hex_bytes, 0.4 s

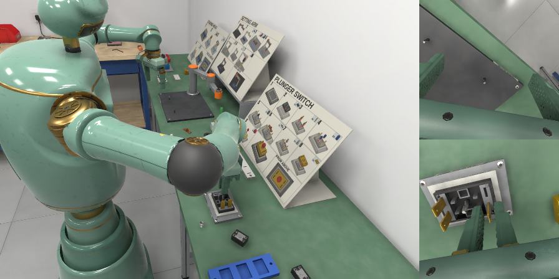R 67 587 617, 0 100 0, -28 0 96, 15. L -233 510 1227, 1 100 0, -69 0 73, 110. Base. Camera 1537, 2 56 83, 100 -4 0

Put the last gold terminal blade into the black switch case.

7BD8546C6800800800DED800800800800800800000800800800
